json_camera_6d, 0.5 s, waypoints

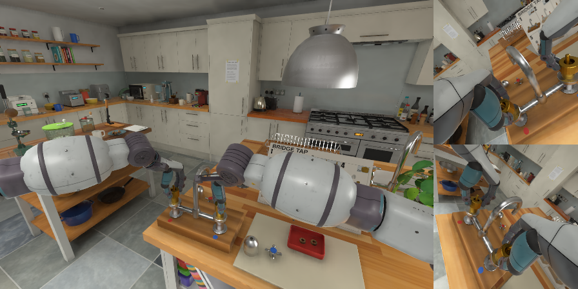R 10 213 686, 0 92 38, -15 -38 91, 32, tips 22 32 153, 30 83 154, 6 84 154. L -169 184 762, 0 93 38, -46 34 -82, 32, tips 21 -32 153, 30 -84 154, 5 -84 155. Base. Head 23 22. Camera 618, 0 -93 -37
{"right": {"position": [0.010, 0.213, 0.686], "rotation": [-0.988, 0.055, -0.142, -0.152, -0.378, 0.913], "gripper": 0.032, "thumb": [0.022, 0.032, 0.153], "index": [0.030, 0.083, 0.154], "middle": [0.006, 0.084, 0.154]}, "left": {"position": [-0.169, 0.184, 0.762], "rotation": [0.889, 0.169, -0.425, -0.458, 0.337, -0.823], "gripper": 0.032, "thumb": [0.021, -0.032, 0.153], "index": [0.030, -0.084, 0.154], "middle": [0.005, -0.084, 0.155]}, "base": [0.000, 0.000, 0.000], "head": [0.402, 0.386]}

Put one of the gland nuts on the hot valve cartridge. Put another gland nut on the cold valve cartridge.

{"right": {"position": [0.007, 0.214, 0.686], "rotation": [-0.988, 0.055, -0.142, -0.152, -0.370, 0.916], "gripper": 0.017, "thumb": [0.023, 0.054, 0.147], "index": [0.030, 0.068, 0.150], "middle": [0.006, 0.076, 0.152]}, "left": {"position": [-0.171, 0.184, 0.764], "rotation": [0.889, 0.170, -0.425, -0.458, 0.336, -0.823], "gripper": 0.017, "thumb": [0.023, -0.055, 0.146], "index": [0.030, -0.069, 0.150], "middle": [0.006, -0.075, 0.152]}, "base": [0.000, 0.000, 0.000], "head": [0.400, 0.386]}
